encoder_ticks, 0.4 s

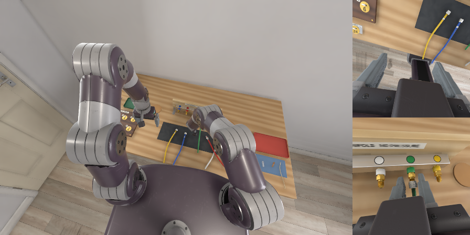R joints -24 71 35 56 63 -39 -45, 589 -86 83, 69 -29 -66, -11 -95 31, 28. L joints 6 17 28 112 0 22 -6, 379 221 281, 0 0 -100, 0 -100 0, 94. Torso joints 931. Camera 12 12 943, 54 8 -84, 15 -99 0
1772,2854,2452,2683,2760,1609,1535,28,2112,2243,2369,3326,2049,2303,1982,94,931

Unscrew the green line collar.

1868,2724,2699,2565,2345,1711,2007,28,2112,2247,2372,3325,2048,2297,1983,94,934
